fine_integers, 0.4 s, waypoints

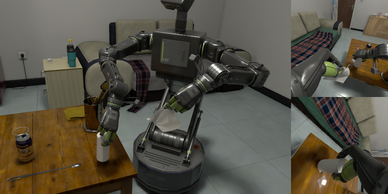R 674 -111 701, 11 -39 -92, 85 51 -12, 50, tips 15 10 124, 24 74 125, 7 77 126, -10 43 56, -22 42 51. L 603 133 884, -11 -64 -76, -98 18 -1, 0, tips 15 -39 125, 18 -52 126, 6 -45 63, -10 -43 56, -22 -42 51. Camera 1427 360 1323, -84 -33 -43, -39 92 5
67399,-11052,70127,13603,24716,-4237,5032,1502,1033,12434,2375,7394,12522,660,7736,12566,-979,4287,5563,-2189,4200,5109,60267,13253,88394,16270,-19504,6097,0,1541,-3925,12503,1764,-5188,12584,642,-4471,6287,-993,-4317,5590,-2177,-4161,5115

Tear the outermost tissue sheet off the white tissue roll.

67400,-11046,70152,13603,24713,-4242,3555,1600,2774,12240,2281,6694,12465,639,6930,12386,-1069,4255,5578,-2154,4198,5116,60269,13266,88398,16276,-19508,6089,40,1597,-5174,12100,1850,-4060,12215,643,-4473,6278,-1004,-4344,5569,-2118,-4087,5144
